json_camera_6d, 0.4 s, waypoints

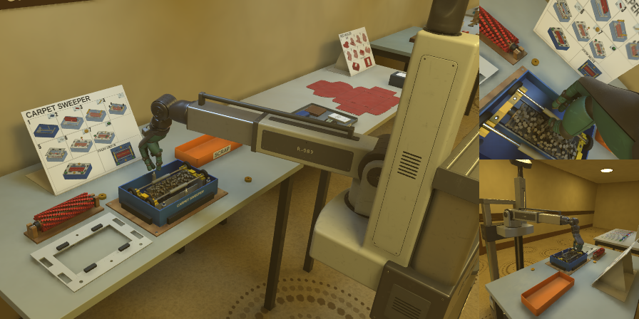R -289 23 1575, 20 93 30, -77 -5 64, 20, tips 15 28 122, 24 63 123, 6 63 123, -9 32 78, -18 33 70. Base. Camera 912, 8 -88 -48
{"arm": {"position": [-0.289, 0.023, 1.575], "rotation": [-0.607, 0.359, -0.708, -0.770, -0.045, 0.637], "gripper": 0.020, "thumb": [0.015, 0.028, 0.122], "index": [0.024, 0.063, 0.123], "middle": [0.006, 0.063, 0.123], "ring": [-0.009, 0.032, 0.078], "little": [-0.018, 0.033, 0.070]}, "base": [0.000, 0.000, 0.000]}

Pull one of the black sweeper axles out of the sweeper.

{"arm": {"position": [-0.267, 0.028, 1.612], "rotation": [-0.611, 0.336, -0.717, -0.766, -0.023, 0.642], "gripper": 0.016, "thumb": [0.015, 0.032, 0.122], "index": [0.024, 0.063, 0.123], "middle": [0.006, 0.064, 0.123], "ring": [-0.009, 0.031, 0.078], "little": [-0.018, 0.033, 0.070]}, "base": [0.000, 0.000, 0.000]}
